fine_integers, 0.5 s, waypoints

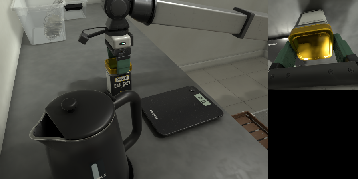R 1083 -46 114, 1 0 -100, 5 -100 0, 81. Camera 1236 542 448, -27 -76 -59, -94 34 -1
108343,-4630,11424,-31373,-808,-86,8069

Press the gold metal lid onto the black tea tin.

108322,-4587,10485,-31367,-810,-79,6000
